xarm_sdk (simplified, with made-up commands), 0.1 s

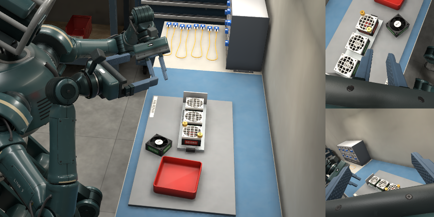R 417 -141 356, 72 69 -7, 68 -73 -8, 110. L 444 131 171, 35 -55 -76, -94 -22 -27, 26. Base. Camera 563 -1094 917, -7 81 -58, 99 10 2
right.set_servo_cartesian([417.1, -141.0, 356.5, -130.1, -83.7, -6.5])
right.set_gripper_position(850)
left.set_servo_cartesian([443.5, 130.6, 171.2, -160.1, -36.5, -89.2])
left.set_gripper_position(199)
base.move(0.0, 0.0, 0.0)

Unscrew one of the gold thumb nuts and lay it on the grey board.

right.set_servo_cartesian([417.0, -141.1, 356.5, -129.9, -83.7, -6.6])
left.set_servo_cartesian([471.5, 101.6, 158.5, -163.1, -24.7, -93.7])
base.move(-0.2, -0.1, 0.0)
